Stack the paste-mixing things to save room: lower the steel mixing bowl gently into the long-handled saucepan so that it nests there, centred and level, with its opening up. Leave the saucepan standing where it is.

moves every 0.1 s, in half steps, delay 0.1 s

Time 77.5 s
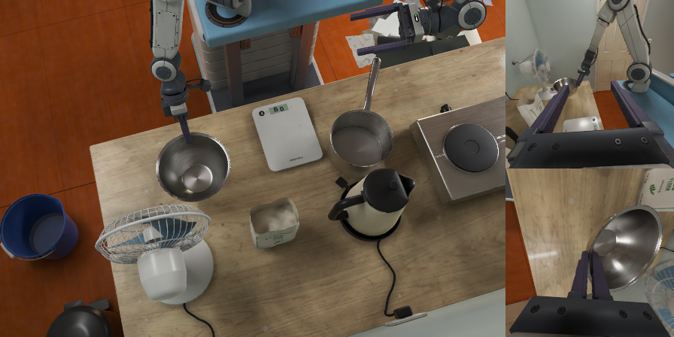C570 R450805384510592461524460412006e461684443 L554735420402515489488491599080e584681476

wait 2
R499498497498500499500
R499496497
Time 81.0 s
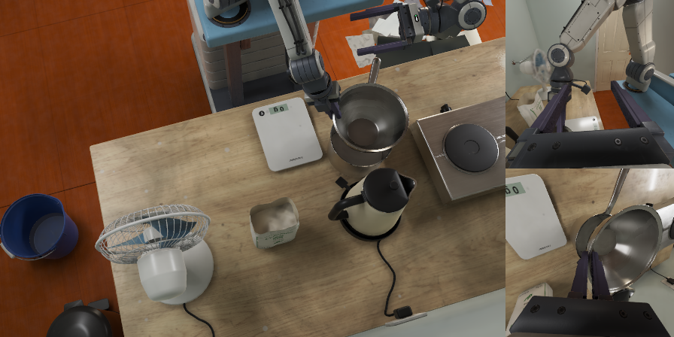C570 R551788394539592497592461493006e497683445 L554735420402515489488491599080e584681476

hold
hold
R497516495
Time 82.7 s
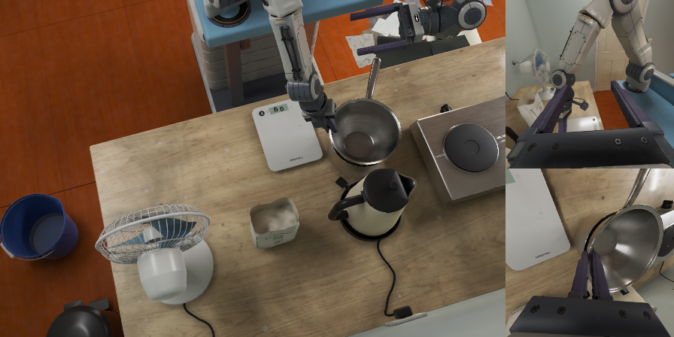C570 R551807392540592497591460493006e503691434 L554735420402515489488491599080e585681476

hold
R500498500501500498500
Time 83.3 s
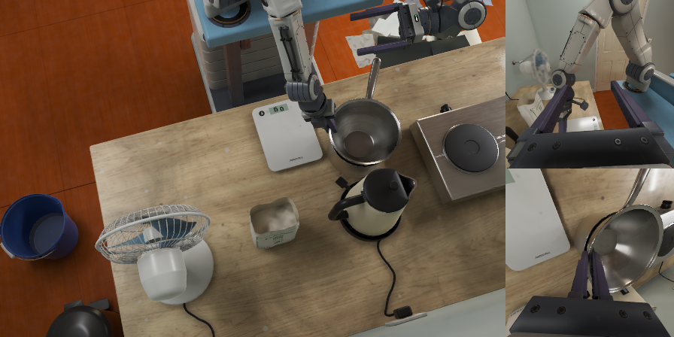C570 R551807392540592497591460493006e502691434 L554735420402515489488491599080e584681476

hold
hold
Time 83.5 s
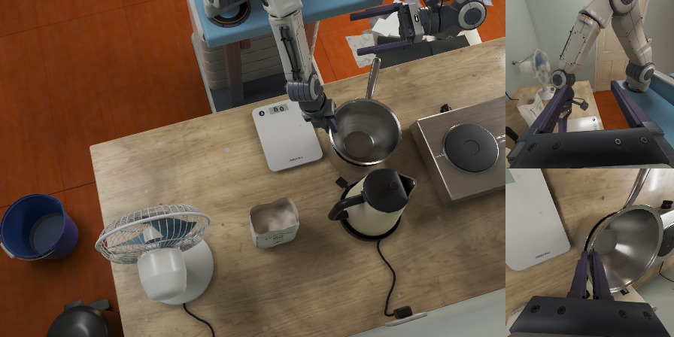C570 R551807392540592497592460493024e503691434 L554735420402515489488491599080e584681476

hold
R500498500500500500508
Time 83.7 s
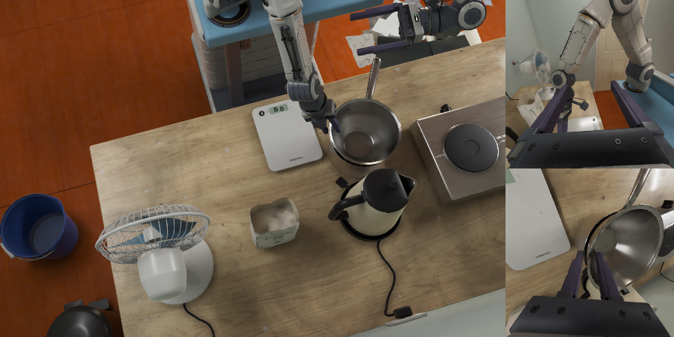C570 R551807392540592497592460493024e503691434 L554735420402515489488491599080e584681476

R493490502
R487478502502500501516
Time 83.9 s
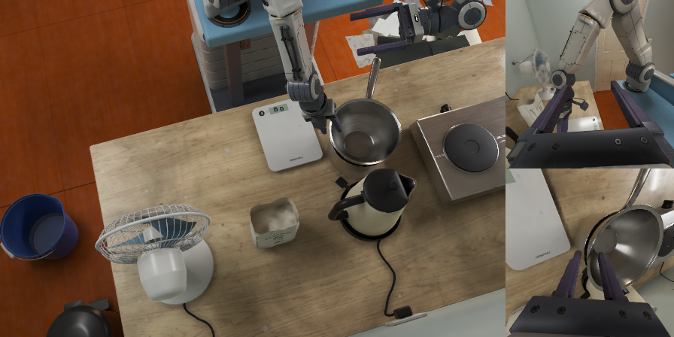C570 R551807392540592497592460493032e502691434 L554735420402515489488491599080e584681476

R474458502
R461438503500502500516
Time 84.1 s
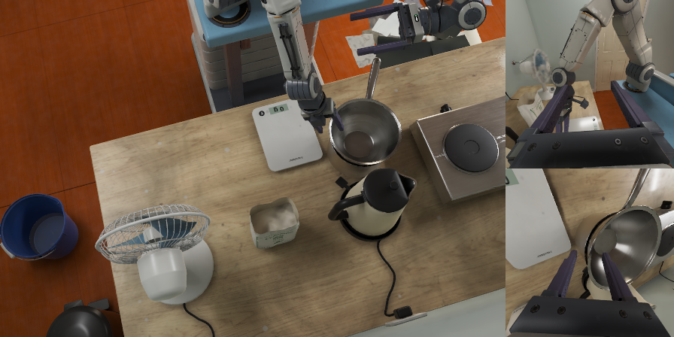C570 R549804392539592498592461493048e501689436 L554735420402515489488491599080e584681476

R448424505
R437416506500500500516
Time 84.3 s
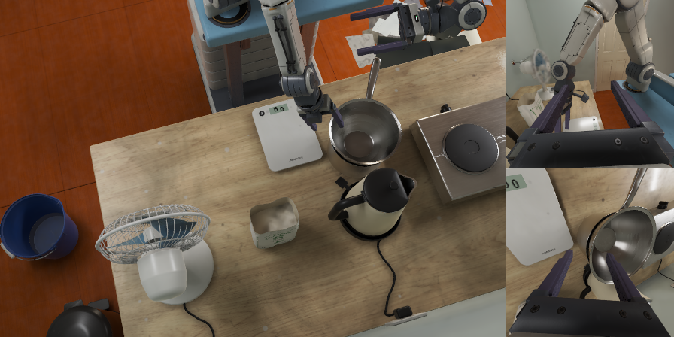C570 R545797392540592497591460493064e497686440 L554735420402515489488491599080e585681476

R436420505
R437430506
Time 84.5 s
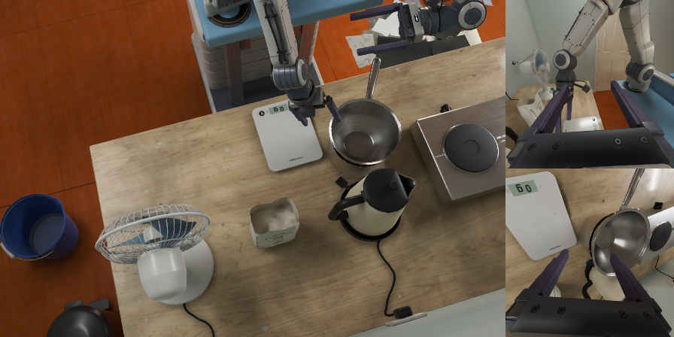C570 R539790393540592497591460493080e492682445 L554735420402515489488491599080e585681476

R446444504
R455458503
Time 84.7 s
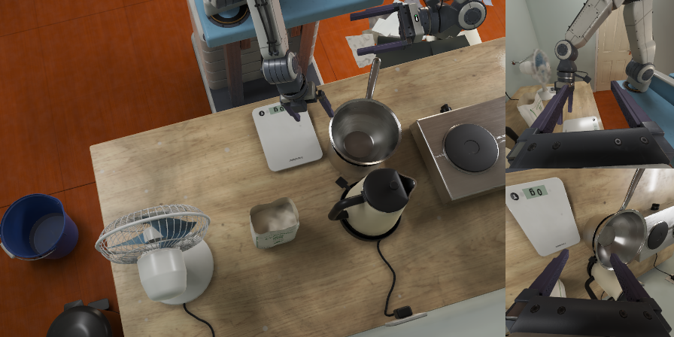C570 R534785393540592497591460493080e488680449 L554735420402515489488491599080e585681476

R470474501
R485486502
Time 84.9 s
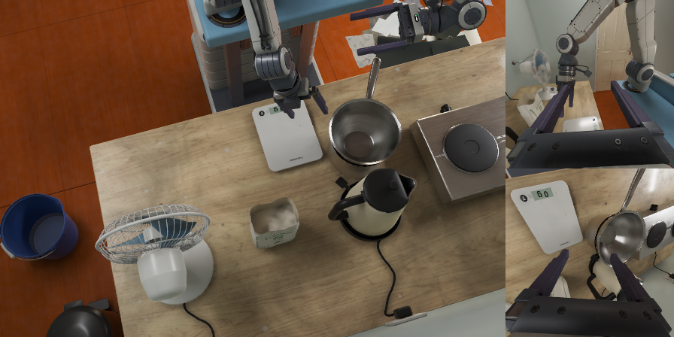C570 R531782393540592497591460493080e487679451 L554735420402515489488491599080e585681476

hold
hold
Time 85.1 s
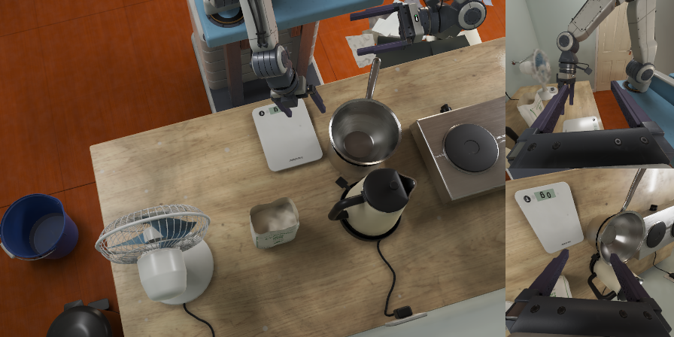C570 R530781393540592498592460493080e486679451 L554735420402515489488491599080e585681476

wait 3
R502502501
hold
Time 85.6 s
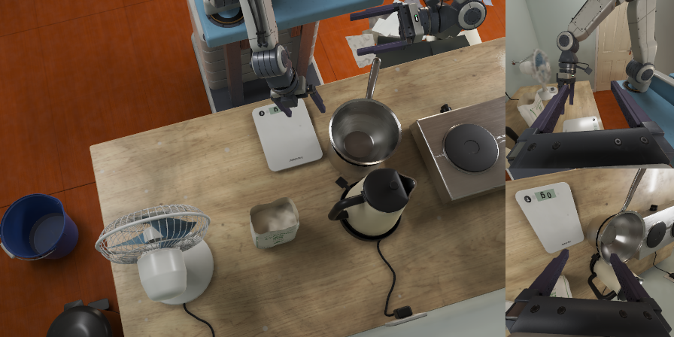C570 R530781393539592498592460493080e486679451 L554735420402515489488491599080e584681476

hold
hold
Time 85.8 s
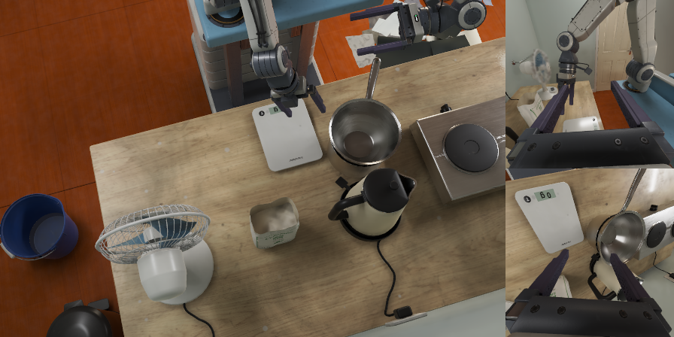C570 R531781394539592498592460493080e486679451 L554735420402515489488491599080e584681476

hold
hold
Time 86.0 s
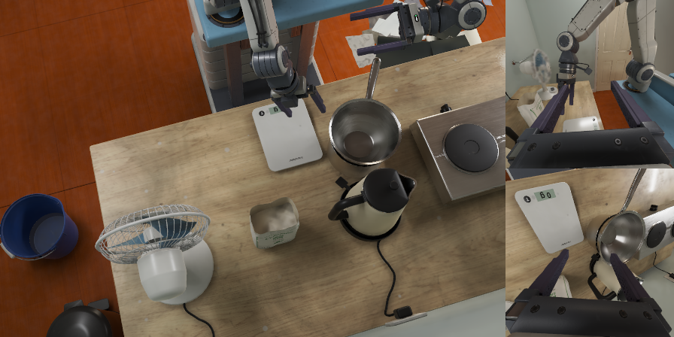C570 R531781394539592498592460493080e486679451 L554735420402515489488491599080e584681476

hold
hold
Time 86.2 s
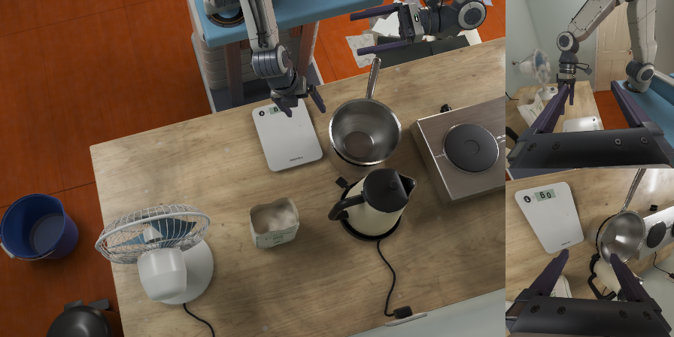C570 R531781394539592498592460493080e486679451 L554735420402515489488491599080e584681476

hold
hold
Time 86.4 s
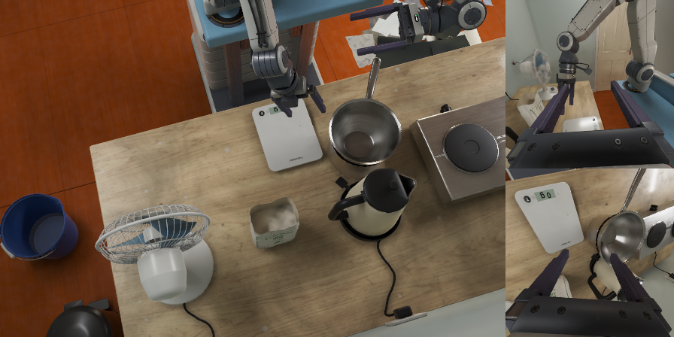C570 R531781394539592498592461493080e486679451 L554735420402515489488491599080e584681476

done
